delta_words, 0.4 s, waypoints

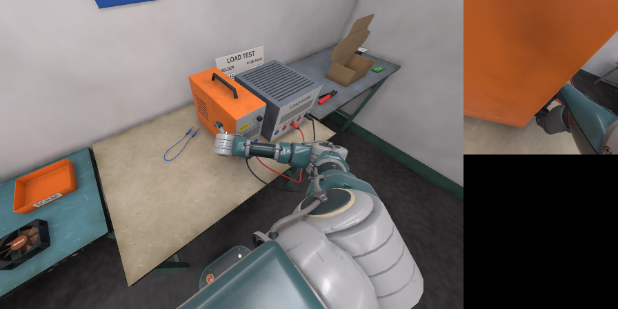R 43 610 437, -10 97 21, 91 1 42, 15, tips 10 40 123, 22 68 124, 5 72 125, -10 43 56, -22 42 51. Base. Head -32 55. Camera 679, 0 82 58, 100 0 0

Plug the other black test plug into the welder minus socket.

R right 4 near 4 tipaway 1 tipleft 1 close 14t510535479i498481494m500480492r500500500l500500500 B501500502
